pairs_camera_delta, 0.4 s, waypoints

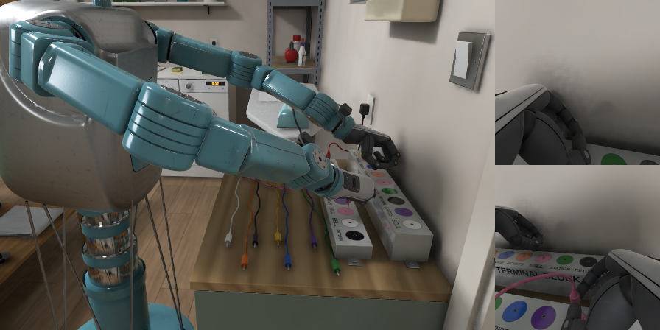R 228 74 818, 12 41 91, 99 5 -15, 2, tips 17 34 106, 19 57 108, 6 44 64. L 343 14 888, 30 90 -32, -91 17 -37, 0, tips 17 -39 106, 19 -51 107, 7 -44 68. Base. Camera 436, 0 -93 -37

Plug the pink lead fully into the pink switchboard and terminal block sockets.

R: position x=+0 y=+2 z=+0 rotation rx=-0.1 ry=+0.0 rz=+0.1 grip=-1 thumb thumb_x=+1 thumb_y=+3 thumb_z=-2 index index_x=+1 index_y=-4 index_z=-2 middle middle_x=+0 middle_y=+0 middle_z=+0 | L: position x=+0 y=+1 z=+0 thumb thumb_x=+0 thumb_y=-2 thumb_z=-1 index index_x=+0 index_y=+2 index_z=-1 middle middle_x=+0 middle_y=+0 middle_z=+0
